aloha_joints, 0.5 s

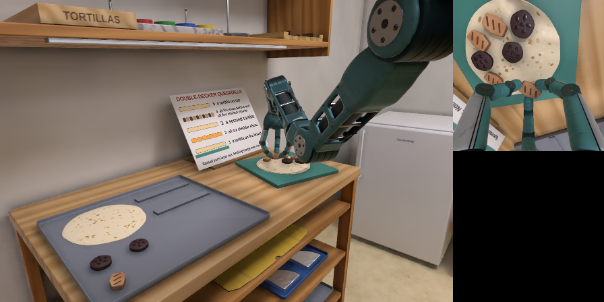R joints 37 39 86 -18 -89 -156, 490 -349 75, 0 1 -100, -41 91 1, 28, tips 0 -22 151, 19 11 151, -19 11 151. Torso joints 657. Base. Camera 13 546 384, 59 -76 -28, -79 -61 -3
[0.643, 0.677, 1.494, -0.313, -1.546, -2.731, 0.19, 0.000, -0.022, 0.151, 0.019, 0.011, 0.151, -0.019, 0.011, 0.151, 0.657, 0.000, 0.000, 0.000]

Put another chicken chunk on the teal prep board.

[0.683, 0.683, 1.334, -0.298, -1.380, -2.714, 0.09, 0.000, -0.016, 0.149, 0.011, 0.006, 0.147, -0.011, 0.006, 0.147, 0.657, 0.000, 0.000, 0.000]
